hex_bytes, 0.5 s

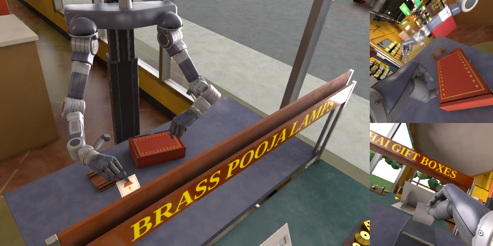R -154 792 705, 73 54 -41, 35 -82 -46, 0, tips 16 41 124, 17 53 125, 6 45 66, -10 42 58, -21 41 53. L 19 834 1013, -19 97 -13, 80 23 56, 13, tips 15 -27 125, 15 -67 125, 6 -43 75, -10 -40 66, -21 -39 60. Base. Camera 963, 4 60 80, 100 -7 0

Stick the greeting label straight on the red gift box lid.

CB96326917D374687FFF28068237EF7F87E77EB8007FD7EE8008008008008008008048027FD800800800DB4800800800800800800800800800800800800800800800800800800
